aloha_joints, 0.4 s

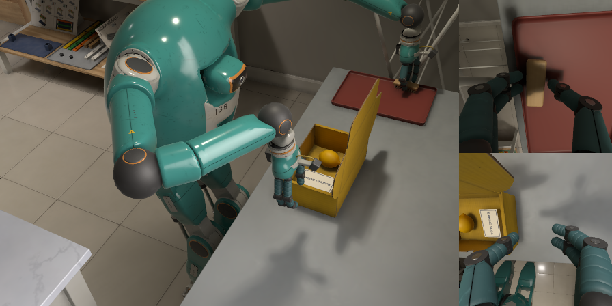R joints 80 74 -64 120 -92 77 -27, 436 -206 952, 14 13 -98, 2 -99 -13, 50, tips 0 -35 146, 12 33 147, -12 33 147. L joints 65 73 -63 64 -89 70 -90, 540 500 833, 11 -1 -99, -10 -99 0, 38, tips 0 28 146, 12 -28 147, -12 -28 147. Torso joints 470. Base. Camera 748 -957 1835, -40 62 -68, 88 48 -8
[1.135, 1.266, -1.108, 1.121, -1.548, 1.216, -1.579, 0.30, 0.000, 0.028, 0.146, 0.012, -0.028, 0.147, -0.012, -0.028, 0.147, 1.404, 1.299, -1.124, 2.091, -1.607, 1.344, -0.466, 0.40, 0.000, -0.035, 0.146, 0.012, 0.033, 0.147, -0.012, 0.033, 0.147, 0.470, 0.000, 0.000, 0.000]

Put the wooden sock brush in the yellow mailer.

[1.135, 1.266, -1.108, 1.121, -1.548, 1.216, -1.579, 0.20, 0.000, 0.018, 0.146, 0.012, -0.020, 0.147, -0.012, -0.027, 0.147, 1.404, 1.299, -1.124, 2.091, -1.607, 1.344, -0.466, 0.40, 0.000, -0.035, 0.146, 0.012, 0.033, 0.147, -0.012, 0.033, 0.147, 0.470, 0.000, 0.000, 0.000]
